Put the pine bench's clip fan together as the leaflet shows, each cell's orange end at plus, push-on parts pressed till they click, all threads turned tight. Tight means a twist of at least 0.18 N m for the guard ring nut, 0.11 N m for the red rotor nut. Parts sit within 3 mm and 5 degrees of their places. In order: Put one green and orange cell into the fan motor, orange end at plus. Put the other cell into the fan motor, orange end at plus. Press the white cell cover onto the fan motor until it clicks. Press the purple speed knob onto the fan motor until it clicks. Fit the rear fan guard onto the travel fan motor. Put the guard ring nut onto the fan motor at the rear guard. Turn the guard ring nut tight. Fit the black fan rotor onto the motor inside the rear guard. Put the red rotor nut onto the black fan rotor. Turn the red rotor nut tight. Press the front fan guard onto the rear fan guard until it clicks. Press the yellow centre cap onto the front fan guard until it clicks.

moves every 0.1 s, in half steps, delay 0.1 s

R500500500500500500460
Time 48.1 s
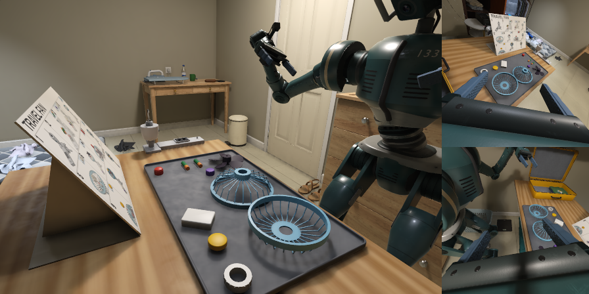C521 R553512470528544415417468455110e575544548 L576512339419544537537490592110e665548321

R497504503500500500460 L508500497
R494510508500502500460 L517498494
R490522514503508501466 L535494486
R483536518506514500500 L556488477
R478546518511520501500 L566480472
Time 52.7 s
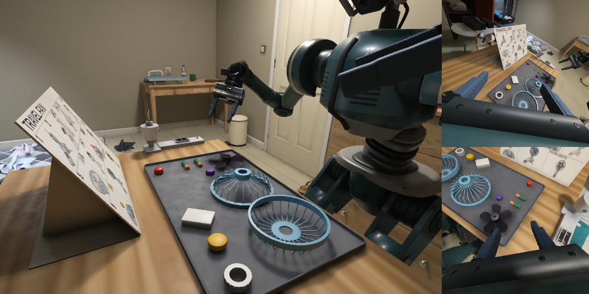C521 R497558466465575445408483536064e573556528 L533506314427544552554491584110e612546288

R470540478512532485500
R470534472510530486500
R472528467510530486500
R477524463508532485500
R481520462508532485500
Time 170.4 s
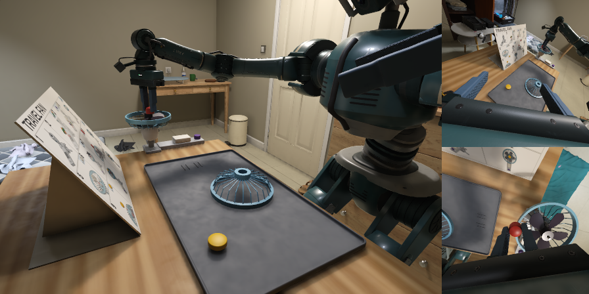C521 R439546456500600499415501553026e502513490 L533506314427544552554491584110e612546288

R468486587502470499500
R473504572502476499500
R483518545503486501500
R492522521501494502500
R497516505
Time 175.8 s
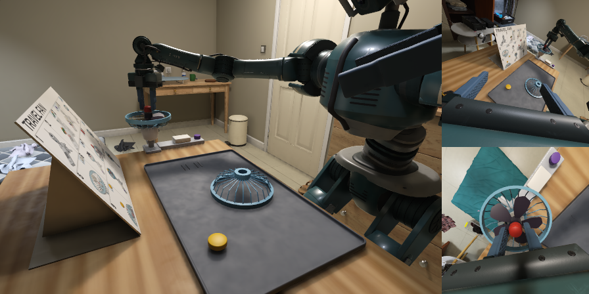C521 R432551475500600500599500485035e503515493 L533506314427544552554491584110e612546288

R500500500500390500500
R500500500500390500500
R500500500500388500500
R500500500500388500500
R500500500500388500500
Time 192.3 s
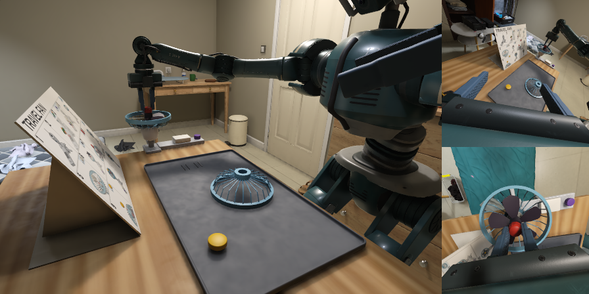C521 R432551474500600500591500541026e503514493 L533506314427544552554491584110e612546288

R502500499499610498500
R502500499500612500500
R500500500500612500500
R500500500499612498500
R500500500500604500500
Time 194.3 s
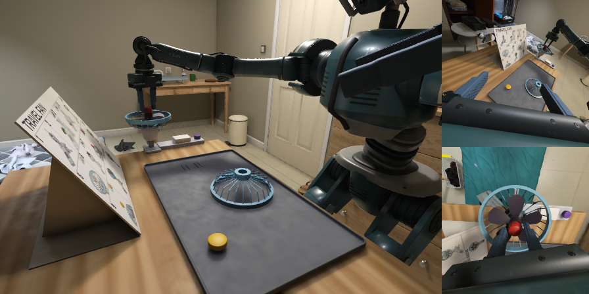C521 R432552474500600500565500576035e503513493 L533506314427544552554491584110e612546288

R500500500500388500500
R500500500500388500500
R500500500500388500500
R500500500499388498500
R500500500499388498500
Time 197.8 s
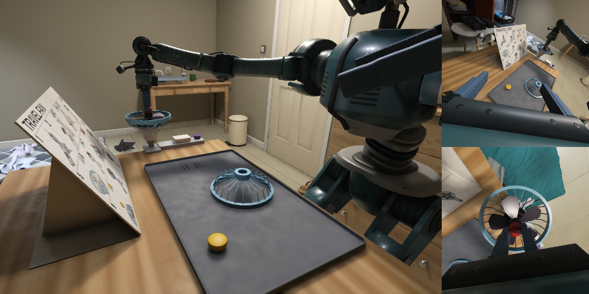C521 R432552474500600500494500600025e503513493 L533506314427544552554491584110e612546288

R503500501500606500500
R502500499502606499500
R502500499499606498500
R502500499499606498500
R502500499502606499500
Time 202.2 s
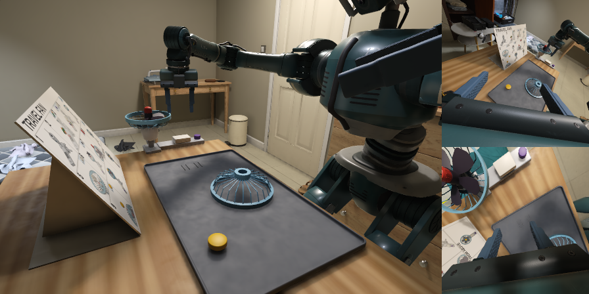C521 R468546444498599512598500519060e507505501 L533506314427544552554491584110e612546288

R544510460504462501500
R544510462504464501500
R542512463505464503500
R542514461505464503500
R544512460503464503500e492490482
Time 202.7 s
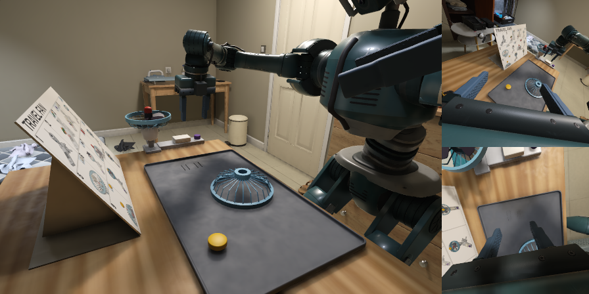C521 R480549434491598515586500552060e505506498 L533506314427544552554491584110e612546288

R544512460503462501500e493478479
R542512461503462501500e492484475
R542514461503464503500
R544512460503464503500
R544512460503464503500
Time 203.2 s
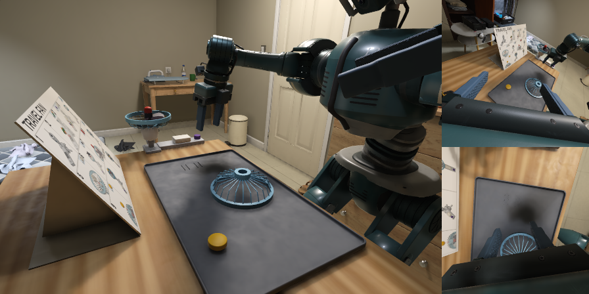C521 R491553423483598514563500577060e502503491 L533506314427544552554491584110e612546288

R543514458501462504500
R542514461501462504500
R542514461501464504500
R543514458501464504500
R543514458501464504500
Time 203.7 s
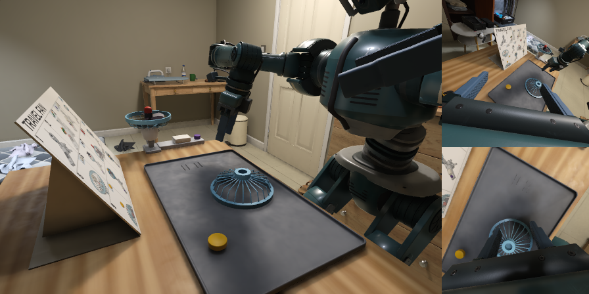C521 R503556412476597509533500594060e499504481 L533506314427544552554491584110e612546288

R544514460502462506500
R544514460499464504500
R545514458499468504500e496498451
R545514458499474504500
R537512467501482502500
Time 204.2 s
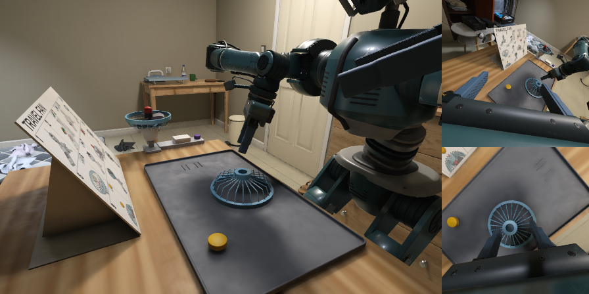C521 R515560401470595500502500600060e498504469 L533506314427544552554491584110e612546288

R524510477
R511504488
hold
hold
hold
R498510501
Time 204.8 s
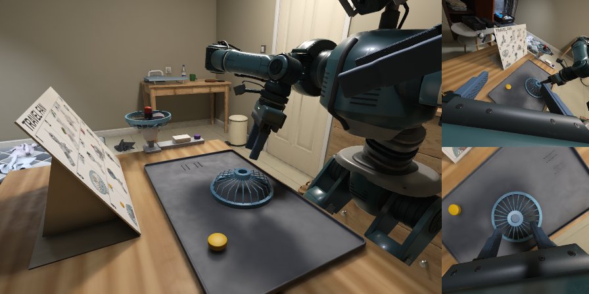C521 R519562396469595499496500600060e498505461 L533506314427544552554491584110e612546288

R494522500500498500500
R487540500
R483552499
R483552499
R487544500
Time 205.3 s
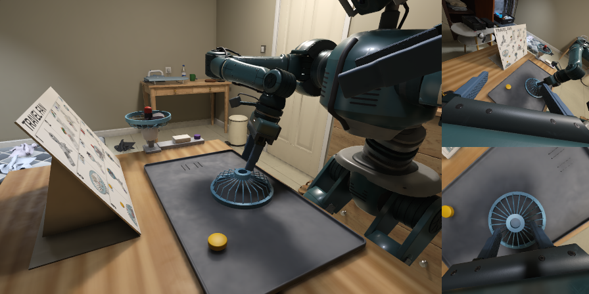C521 R517571396470595499495500600060e497509462 L533506314427544552554491584110e612546288

R490532501
R494522500
R496512499
hold
hold
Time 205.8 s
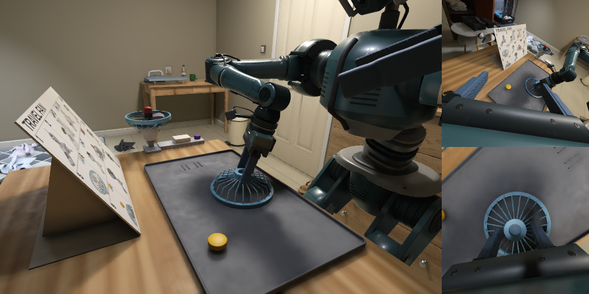C521 R514577396469595499495500600060e497514463 L533506314427544552554491584110e612546288

R500500500498500501475
hold
R500500500500500500500
hold
hold
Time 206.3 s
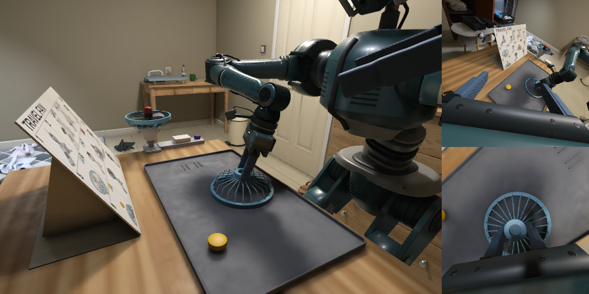C521 R514577396469595498495500600043e497514463 L533506314427544552554491584110e612546288

R500500500
hold
R500500500500500500490
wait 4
R500488500
R498472501
R490450508
R481434519500502500500e501456529
R463426535500504500500
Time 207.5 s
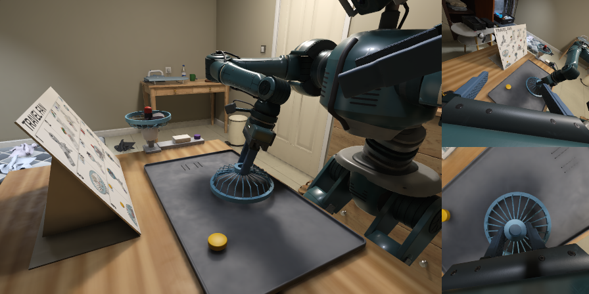C521 R514572397469595498495500600043e497511465 L533506314427544552554491584110e612546288

R447426551500504500500
R434434562500506500500
R429440566502506499500
R427448566502506499500
R426452569500506500500
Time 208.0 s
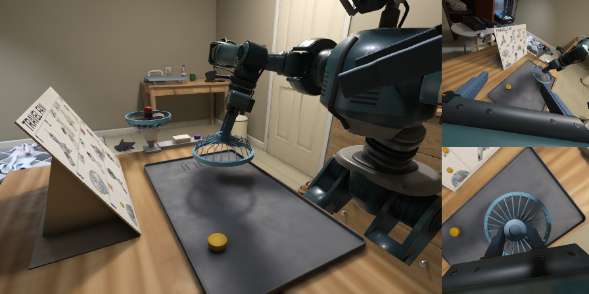C521 R499553410470595500500500600043e500501484 L533506314427544552554491584110e612546288

R425456571501506502500
R423458572501506502500
R422462570500506500500
R423464572500506500500
R423466572501506502500e525492538
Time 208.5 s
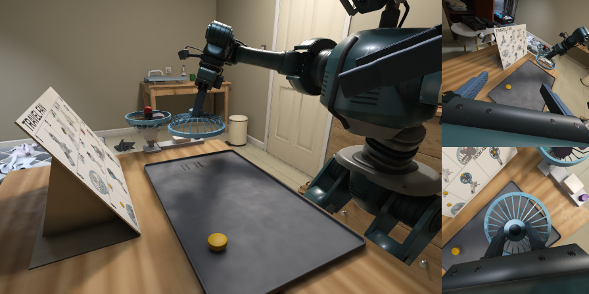C521 R479541429470595501505500600043e508500502 L533506314427544552554491584110e612546288

R421468573501506502500
R421470573500506500500
R421474574500506500500
R419476575501506502500
R419480575501506502500
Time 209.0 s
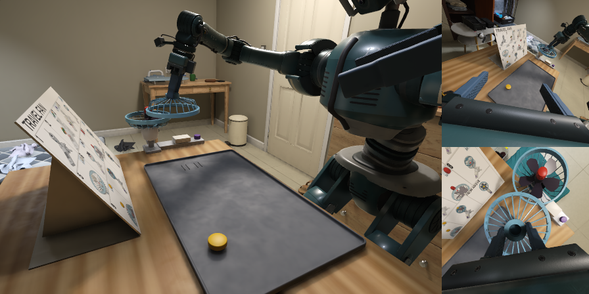C521 R458533449470595502510501599043e513499510 L533506314427544552554491584110e612546288

R419484575501506502500
R419490573501506502500
R427502566501506502500
R439512556
R461518536
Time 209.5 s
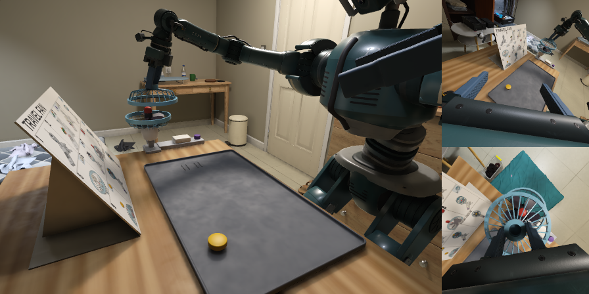C521 R437530469470595504516501599043e512499509 L533506314427544552554491584110e612546288

R480520517
R493514504
hold
hold
hold
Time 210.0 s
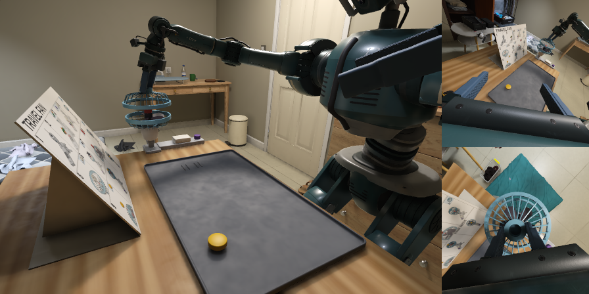C521 R431534475469595505516501599043e511501508 L533506314427544552554491584110e612546288

hold
hold
R499498498
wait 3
R502510499
R501520497
R500532500e504506507
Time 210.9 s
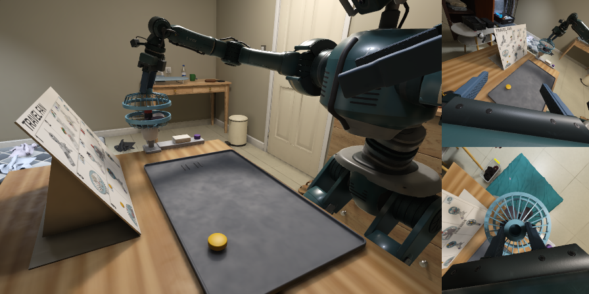C521 R432535474469595505516500599043e511501508 L533506314427544552554491584110e612546288

R500538500e502508506
R500532500e501506504
R500524500
R500514500
R500510500
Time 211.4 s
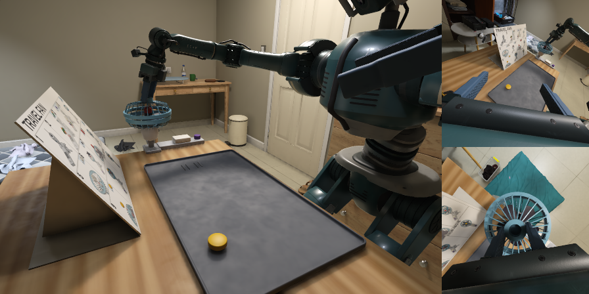C521 R431543474469595505516500599043e512503509 L533506314427544552554491584110e612546288

R500504500
hold
hold
R500502500
R500506500
R500510500
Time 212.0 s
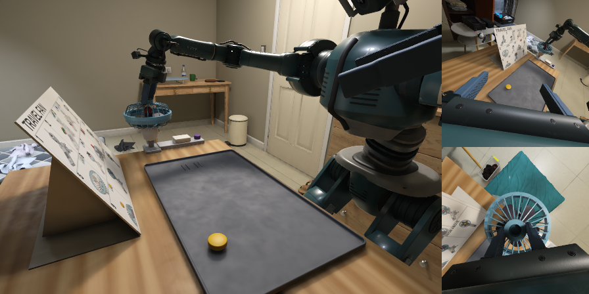C521 R431544474469595505516500599043e512503510 L533506314427544552554491584110e612546288

R500512500
R500516500
R500522500
R500526500
R500532500
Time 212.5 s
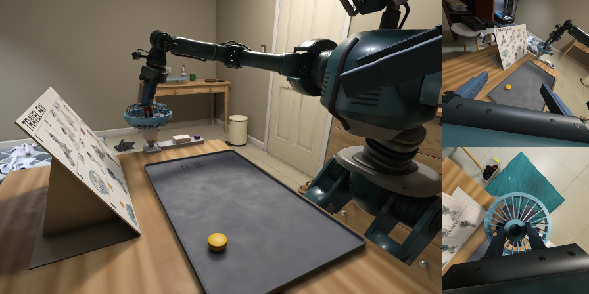C521 R431544474468595505516500599043e512504510 L534506314427544552554491584110e612546288

R500536500
R500542500
R500546500
R500550500
R502554499
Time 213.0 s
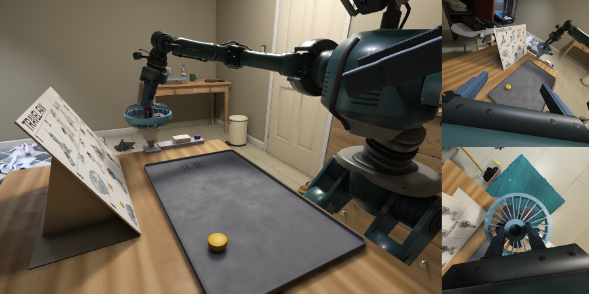C521 R431545474466594505516500599043e512504510 L534506314427544552554491584110e612546288

R497506499499500496500
R497506499500500494500
hold
hold
hold
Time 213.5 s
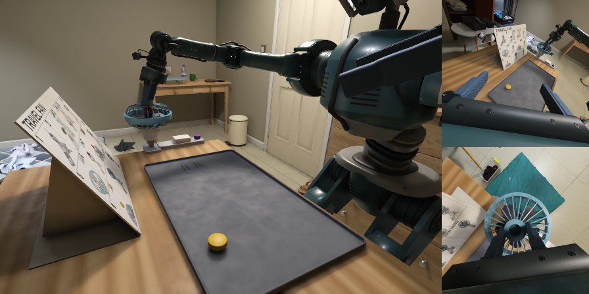C521 R431545474468595505516500599043e512504510 L533506314427544552554491584110e612546288

hold
R501502497499502496500
R501498497
R501496497
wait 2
R501498497
R501500497500502500513
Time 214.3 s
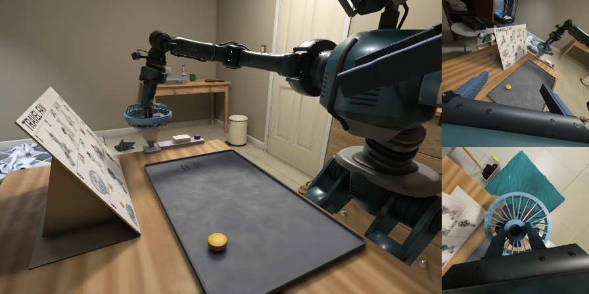C521 R431545474469595505516500599043e512504510 L533506314427544552554491584110e612546288

hold
hold
hold
hold
hold
hold
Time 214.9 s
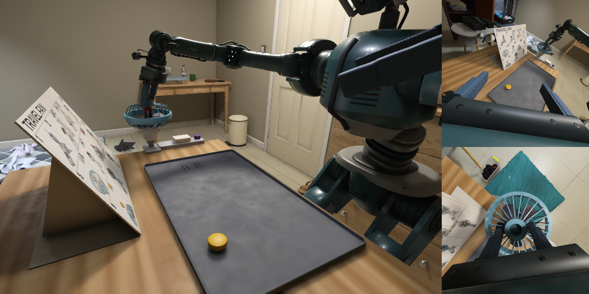C521 R432545474469595505517500599056e512504510 L533506314427544552554491584110e612546288

hold
hold
R499502503
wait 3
R502490499
R505478496500498500497
R516462484
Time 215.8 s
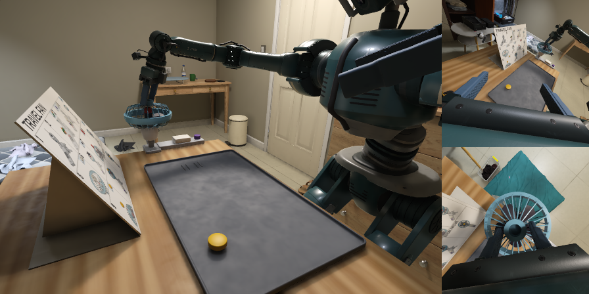C521 R432544474469595505517500599056e512504510 L533506314427544552554491584110e612546288

R525458467500496500500
R539472439500488500500
R550494416500480500500
R555510406500474500500
R553518405500472500500
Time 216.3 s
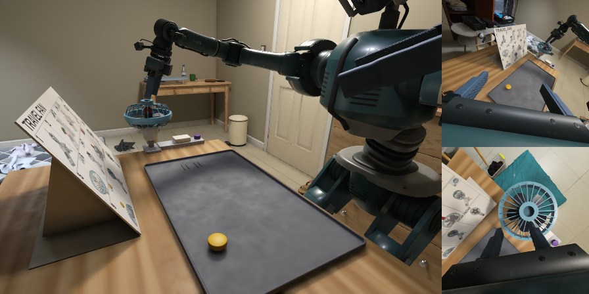C521 R440537462469595502508500600053e512502509 L533506314427544552554491584110e612546288

R552520403500474500500e487496479
R552522403499474498500
R553524405499472498500
R553526405500472500500
R551528405500472500500
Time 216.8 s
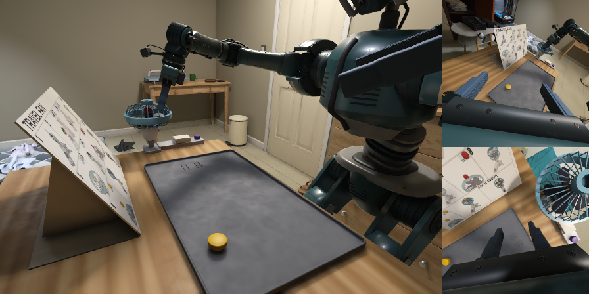C521 R454542436469595494483500598053e508502503 L533506314427544552554491584110e612546288

R551528405498472501500
R551528407498474501500
R551528407500474500500e478504446
R551530405500472500500e479504442
R551530405498472501500e481506435
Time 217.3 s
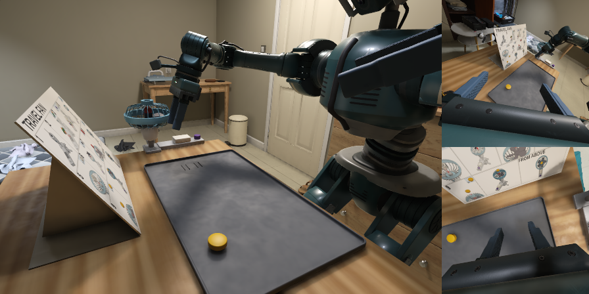C521 R468550411471595487459500591053e502504490 L533506314427544552554491584110e612546288

R551530407498472501500e483508430
R551532407500474500500
R551530407500474500500
R551530405498472501500
R551532407498472501500
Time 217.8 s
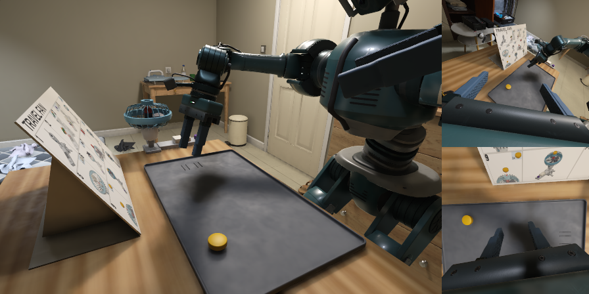C521 R481558385475595480437500578053e498506471 L533506314427544552554491584110e612546288

R551532407498472501500
R551532407500472500500
R550532410500474500500
R544530418498480501500
R538526431498486501500
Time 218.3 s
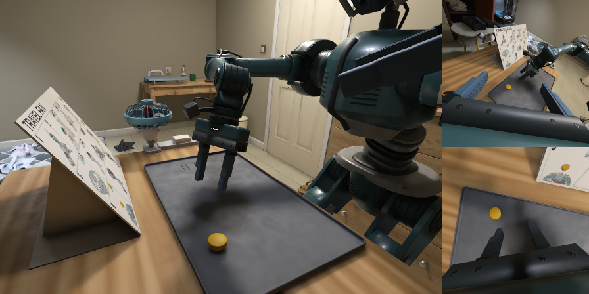C521 R495567360481595474419500559053e499512449 L533506314427544552554491584110e612546288

R528516451
R518510471
R506504487
hold
R500500500499498498500
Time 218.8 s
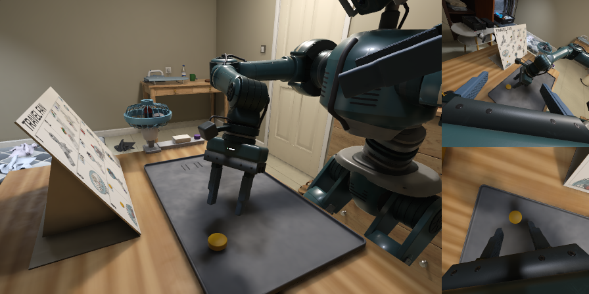C521 R502571348482594472416500554053e502514438 L533506314427544552554491584110e612546288

hold
R500500500500500500500
hold
hold
R497508497
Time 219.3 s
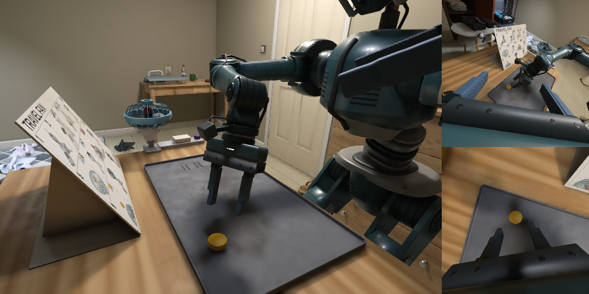C521 R502571348483594472416500554053e502514438 L533506314427544552554491584110e612546288

R494520494
R491538486
R490550482498500501500
R491552484
R490542489
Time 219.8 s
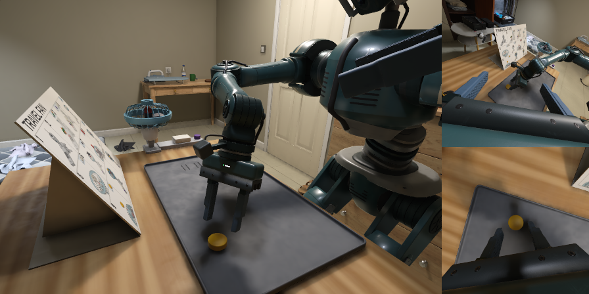C521 R500580345482594472416500554053e503518436 L533506314427544552554491584110e612546288

R494532489
R496524493
R497512497
hold
hold
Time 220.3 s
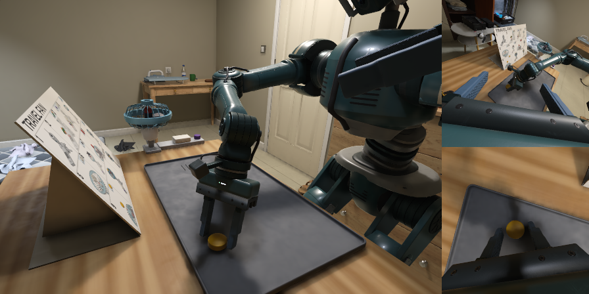C521 R498586344482594471416500554053e505523433 L533506314427544552554491584110e612546288

R500500500500500500476
hold
hold
hold
hold
hold
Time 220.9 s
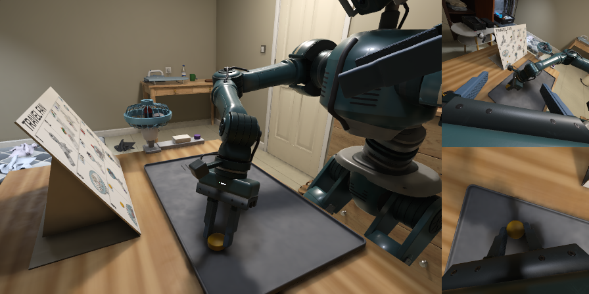C521 R498586344482594471416500554035e505523433 L533506314427544552554491584110e612546288

hold
R500500500500500500490
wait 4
R500488500
R499474503
R493456517500502500500
R483446537500506500500e482462533
R470442563500514500500
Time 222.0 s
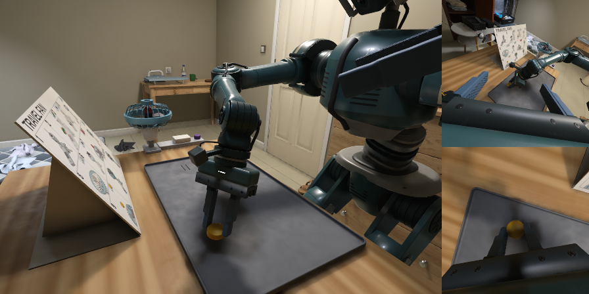C521 R497580346482594472416500555035e504520435 L533506314427544552554491584110e612546288

R461444580502520499500
R458450590502524499500
R457454592500526500500
R455458595500524500500
R454460597502524499500
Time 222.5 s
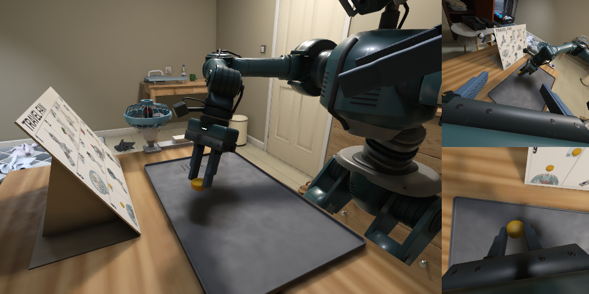C521 R487566368476594475429500570035e498511454 L533506314427544552554491584110e612546288

R454460597502524499500
R455462595500526500500
R456464597500526500500
R454466597502524499500
R454466597502524499500e518482574
